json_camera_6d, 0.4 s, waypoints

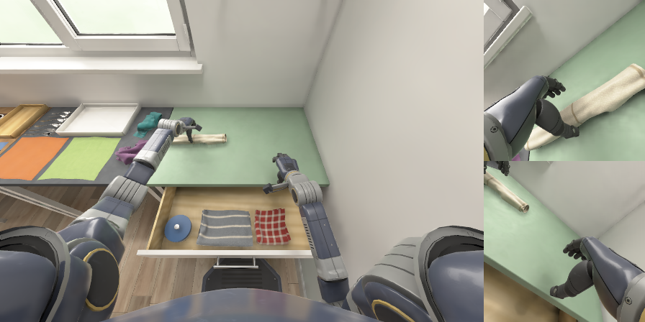R 152 43 693, -3 27 96, -10 -96 27, 80, tips 15 0 124, 21 94 126, 3 95 125, -13 95 122, -27 94 107. L -267 -152 873, 1 40 92, -1 92 -40, 84, tips 15 3 124, 21 -96 125, 4 -96 126, -13 -96 122, -28 -97 106. Base. Head 0 54. Camera 1496, 0 -58 -81
{"right": {"position": [0.152, 0.043, 0.693], "rotation": [-0.995, 0.087, -0.057, -0.099, -0.958, 0.269], "gripper": 0.080, "thumb": [0.015, 0.000, 0.124], "index": [0.021, 0.094, 0.126], "middle": [0.003, 0.095, 0.125], "ring": [-0.013, 0.095, 0.122], "little": [-0.027, 0.094, 0.107]}, "left": {"position": [-0.267, -0.152, 0.873], "rotation": [1.000, 0.002, -0.014, -0.007, 0.917, -0.398], "gripper": 0.084, "thumb": [0.015, 0.003, 0.124], "index": [0.021, -0.096, 0.125], "middle": [0.004, -0.096, 0.126], "ring": [-0.013, -0.096, 0.122], "little": [-0.028, -0.097, 0.106]}, "base": [0.000, 0.000, 0.000], "head": [0.000, 0.948]}

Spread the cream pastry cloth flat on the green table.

{"right": {"position": [0.152, 0.043, 0.693], "rotation": [-0.995, 0.087, -0.057, -0.099, -0.958, 0.269], "gripper": 0.080, "thumb": [0.015, 0.000, 0.124], "index": [0.021, 0.094, 0.126], "middle": [0.004, 0.095, 0.125], "ring": [-0.013, 0.095, 0.122], "little": [-0.027, 0.096, 0.107]}, "left": {"position": [-0.267, -0.146, 0.881], "rotation": [1.000, 0.000, -0.007, -0.003, 0.917, -0.398], "gripper": 0.081, "thumb": [0.015, -0.001, 0.125], "index": [0.021, -0.094, 0.126], "middle": [0.004, -0.096, 0.126], "ring": [-0.013, -0.095, 0.122], "little": [-0.028, -0.096, 0.107]}, "base": [0.000, 0.000, 0.000], "head": [0.000, 0.948]}
